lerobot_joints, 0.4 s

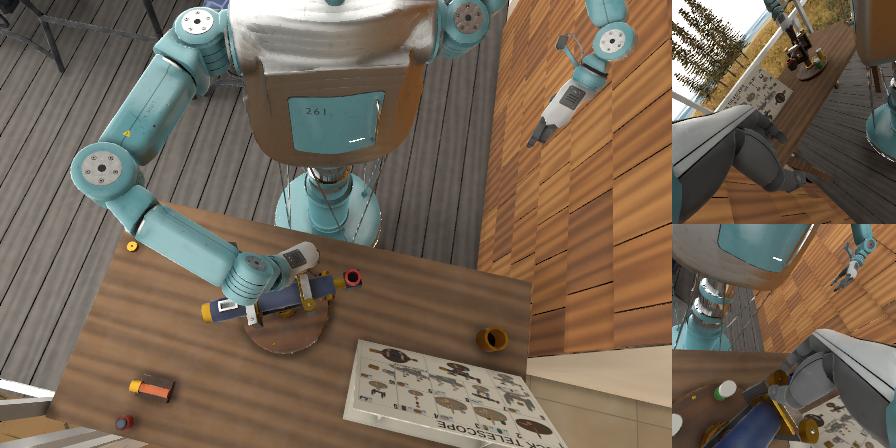R joints 93 36 -103 92 125 -63 -75, 417 -103 234, 0 -1 -100, -47 88 -1, 10, tips 15 29 124, 16 64 125, 6 44 70. L joints 66 140 -85 129 138 -50 -73, 171 460 305, 0 0 -100, -77 64 0, 33, tips 15 -14 124, 15 -80 125, 6 -44 74. Torso joints 402. Base. Camera 645 -71 1122, -34 6 -94, 10 99 2
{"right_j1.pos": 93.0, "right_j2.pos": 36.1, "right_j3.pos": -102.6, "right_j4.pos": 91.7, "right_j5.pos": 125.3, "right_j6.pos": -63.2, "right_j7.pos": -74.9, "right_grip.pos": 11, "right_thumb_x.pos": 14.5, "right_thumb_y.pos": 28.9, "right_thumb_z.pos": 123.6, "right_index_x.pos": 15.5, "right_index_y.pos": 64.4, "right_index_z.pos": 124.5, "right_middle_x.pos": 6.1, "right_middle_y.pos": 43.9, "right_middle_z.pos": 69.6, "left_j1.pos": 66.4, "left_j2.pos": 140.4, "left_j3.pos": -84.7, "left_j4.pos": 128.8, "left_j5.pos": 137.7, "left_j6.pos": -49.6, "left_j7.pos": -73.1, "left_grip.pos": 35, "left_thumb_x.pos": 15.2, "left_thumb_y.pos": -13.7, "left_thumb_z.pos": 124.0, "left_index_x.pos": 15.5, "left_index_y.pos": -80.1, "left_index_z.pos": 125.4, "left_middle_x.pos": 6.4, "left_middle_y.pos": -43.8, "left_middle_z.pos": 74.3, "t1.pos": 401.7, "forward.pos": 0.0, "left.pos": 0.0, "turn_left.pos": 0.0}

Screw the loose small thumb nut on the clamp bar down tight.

{"right_j1.pos": 104.4, "right_j2.pos": 43.4, "right_j3.pos": -119.3, "right_j4.pos": 110.9, "right_j5.pos": 103.5, "right_j6.pos": -31.4, "right_j7.pos": -21.3, "right_grip.pos": 0, "right_thumb_x.pos": 16.7, "right_thumb_y.pos": 44.4, "right_thumb_z.pos": 119.0, "right_index_x.pos": 17.2, "right_index_y.pos": 50.5, "right_index_z.pos": 120.6, "right_middle_x.pos": 6.1, "right_middle_y.pos": 43.9, "right_middle_z.pos": 65.6, "left_j1.pos": 66.3, "left_j2.pos": 139.7, "left_j3.pos": -85.6, "left_j4.pos": 128.8, "left_j5.pos": 137.1, "left_j6.pos": -48.7, "left_j7.pos": -73.2, "left_grip.pos": 35, "left_thumb_x.pos": 15.4, "left_thumb_y.pos": -13.7, "left_thumb_z.pos": 124.0, "left_index_x.pos": 15.6, "left_index_y.pos": -79.9, "left_index_z.pos": 125.4, "left_middle_x.pos": 6.5, "left_middle_y.pos": -43.8, "left_middle_z.pos": 74.4, "t1.pos": 407.2, "forward.pos": 0.0, "left.pos": 0.1, "turn_left.pos": 0.0}
